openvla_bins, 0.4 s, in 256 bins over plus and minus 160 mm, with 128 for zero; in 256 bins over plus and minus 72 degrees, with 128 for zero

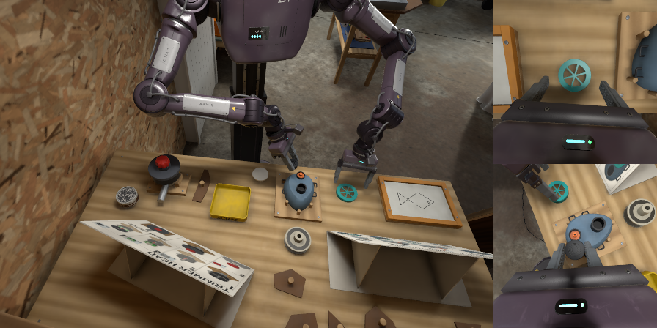R 167 -5 991, 47 71 53, -42 71 -57, 37. L 390 68 1034, -9 83 55, -98 -18 10, 100. Base. Camera 902, 3 -62 -78

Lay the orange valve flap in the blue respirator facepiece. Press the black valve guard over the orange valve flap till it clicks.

135 132 128 125 133 124 53 128 128 128 128 128 128 231 128 128 128
